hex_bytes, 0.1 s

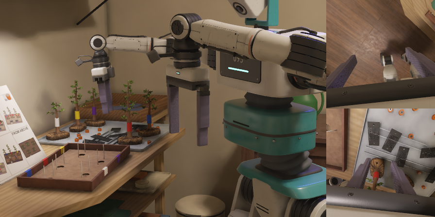R -223 422 2057, 11 99 -4, 15 3 99, 52. L 53 328 1277, 0 100 0, -45 0 89, 128. Base. Camera 559, 0 20 98, 100 2 0

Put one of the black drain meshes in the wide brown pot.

82E90387D8057CF84097C800800800800800800000800800800
